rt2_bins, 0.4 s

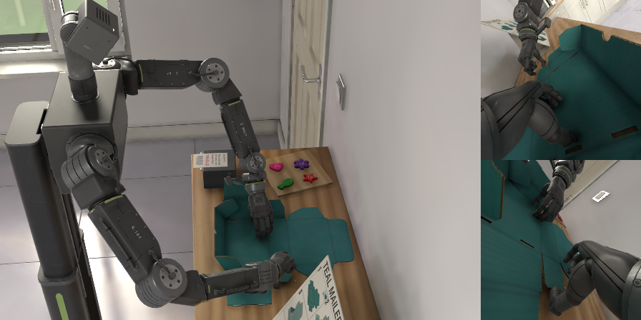R 536 -150 14, 27 22 -94, 41 85 32, 31, tips 11 9 91, 13 68 91, 5 37 62, -8 34 55, -18 33 50. L 479 49 14, 0 0 -100, -17 98 0, 59, tips 13 -3 104, 18 -77 105, 4 -73 104, -10 -75 102, -23 -76 91. Base. Camera 363 -1424 1397, 4 80 -60, 100 -6 -2

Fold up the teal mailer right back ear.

0 128 137 148 139 123 128 162 129 129 128 128 128 128 128 128 128 128 128 128 128 128 128 128 128 128 128 128 128 81 128 128 128 128 128 128 128 128 128 128 128 128 128 128 128 128 128 128
